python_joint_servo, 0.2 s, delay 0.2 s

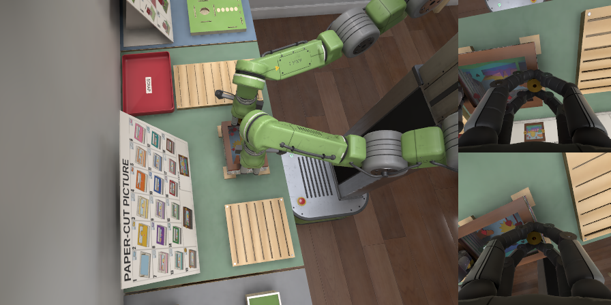R joints -18 -10 57 47 141 116 -89, 486 -69 78, 0 -1 -100, -37 -93 1, 0, tips 19 -7 147, 18 4 146, -18 6 147, -18 -5 147. L joints -16 1 28 74 133 129 50, 486 84 78, 0 0 -100, 17 99 0, 0, tips 19 4 146, 18 -7 146, -18 -4 146, -18 7 146. Torso joints 810. Base. Camera 624 349 941, -9 -34 -94, -99 13 5
right.servo_j([-0.313, -0.175, 0.996, 0.828, 2.457, 2.031, -1.556])
right.gripper.move(0.000)
right.move_thumb(0.019, -0.007, 0.147)
right.move_index(0.018, 0.004, 0.146)
right.move_middle(-0.018, 0.006, 0.147)
right.move_ring(-0.018, -0.005, 0.147)
left.servo_j([-0.275, 0.017, 0.484, 1.293, 2.329, 2.252, 0.866])
left.gripper.move(0.000)
left.move_thumb(0.019, 0.004, 0.146)
left.move_index(0.018, -0.007, 0.146)
left.move_middle(-0.018, -0.004, 0.146)
left.move_ring(-0.018, 0.007, 0.146)
torso.move(0.810)
base.move(0.000, 0.000, 0.000)

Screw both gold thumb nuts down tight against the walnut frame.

right.servo_j([-0.311, -0.125, 0.880, 0.929, 2.420, 2.096, -0.692])
right.move_thumb(0.018, 0.007, 0.140)
right.move_index(0.018, -0.015, 0.135)
right.move_middle(-0.018, -0.015, 0.136)
right.move_ring(-0.018, 0.017, 0.135)
left.servo_j([-0.275, -0.024, 0.581, 1.216, 2.351, 2.218, -0.017])
left.move_thumb(0.018, -0.007, 0.140)
left.move_index(0.018, 0.012, 0.136)
left.move_middle(-0.018, 0.016, 0.135)
left.move_ring(-0.018, -0.012, 0.136)
